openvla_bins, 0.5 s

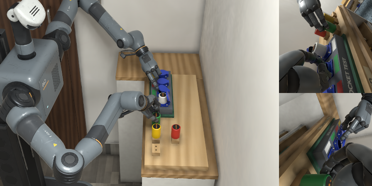R 68 97 1585, 53 66 53, 3 -63 77, 28, tips 15 24 123, 26 69 124, 6 68 124, -13 40 64. L 77 -61 1780, 47 70 54, -25 -48 84, 0, tips 35 -77 95, 30 -110 120, 6 -40 64, -13 -38 59. Base. Camera 1175, 1 -77 -63

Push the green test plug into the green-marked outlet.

128 128 127 128 128 128 35 128 129 128 128 126 127 128 126 128 128 128 124 153 115 116 122 125 180 0 128 128 128 128 128 128 128 128 128 128 128 128 128 128 128
